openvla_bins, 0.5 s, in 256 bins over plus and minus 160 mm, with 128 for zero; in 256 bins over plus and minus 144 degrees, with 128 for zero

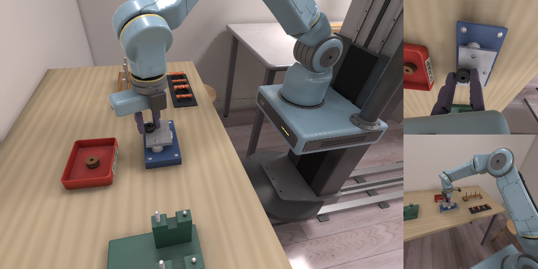R -106 -25 517, -4 77 64, 84 -32 43, 25. Base. Camera 384, 4 -76 -64

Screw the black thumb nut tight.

128 135 120 126 168 161 58 128 128 128
